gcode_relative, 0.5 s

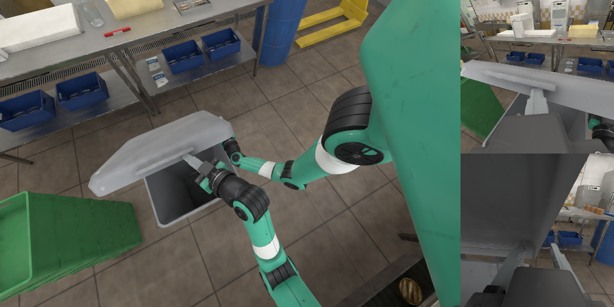R 306 -482 1000, 51 -85 -13, -86 -51 0, 48. L 345 -205 1220, 76 -51 -40, -56 -83 0, 0. Base. Camera 204 -56 1663, 3 -36 -93, -100 -7 0

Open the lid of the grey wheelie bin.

T1 G91 G1 X0.6 Y-1.1 Z-0.1
